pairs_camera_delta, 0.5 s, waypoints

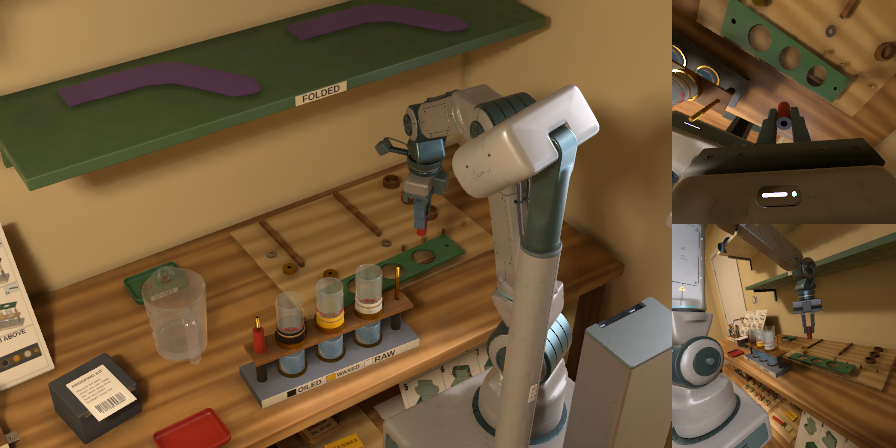R 170 -11 1902, 1 79 61, 38 -57 73, 19. Base. Camera 1328, -1 -80 -60

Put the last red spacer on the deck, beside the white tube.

position x=-67 y=+46 z=-122 rotation rx=-0.5 ry=-2.3 rz=-1.7 grip=-6 | base forward=+0 left=+0 turn_left=+0.0
